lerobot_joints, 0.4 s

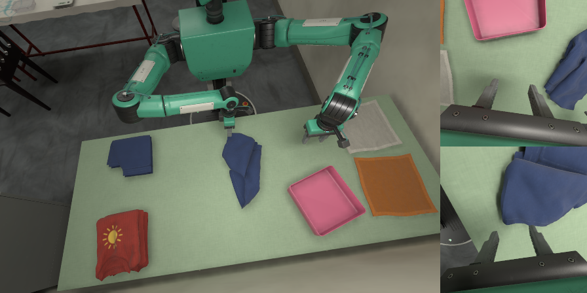R joints 104 20 -100 118 -89 81 14, 452 -6 101, 13 -3 -99, 99 -10 13, 56. L joints 121 46 -113 90 110 -89 37, 630 300 234, 3 -1 -100, -5 -100 1, 55. Torso joints 480. Base. Camera 916 -61 947, -41 0 -91, 14 99 -6
{"right_j1.pos": 103.7, "right_j2.pos": 19.5, "right_j3.pos": -100.4, "right_j4.pos": 118.4, "right_j5.pos": -88.9, "right_j6.pos": 81.4, "right_j7.pos": 13.8, "right_grip.pos": 51, "left_j1.pos": 121.4, "left_j2.pos": 45.7, "left_j3.pos": -113.2, "left_j4.pos": 90.0, "left_j5.pos": 110.5, "left_j6.pos": -88.8, "left_j7.pos": 37.2, "left_grip.pos": 50, "t1.pos": 480.1, "forward.pos": 0.0, "left.pos": 0.0, "turn_left.pos": 0.0}

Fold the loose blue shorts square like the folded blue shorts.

{"right_j1.pos": 102.6, "right_j2.pos": 15.2, "right_j3.pos": -101.2, "right_j4.pos": 116.9, "right_j5.pos": -90.1, "right_j6.pos": 81.4, "right_j7.pos": 24.2, "right_grip.pos": 51, "left_j1.pos": 122.3, "left_j2.pos": 47.4, "left_j3.pos": -114.1, "left_j4.pos": 90.3, "left_j5.pos": 111.2, "left_j6.pos": -90.6, "left_j7.pos": 28.7, "left_grip.pos": 50, "t1.pos": 479.3, "forward.pos": 0.0, "left.pos": 0.0, "turn_left.pos": 0.0}
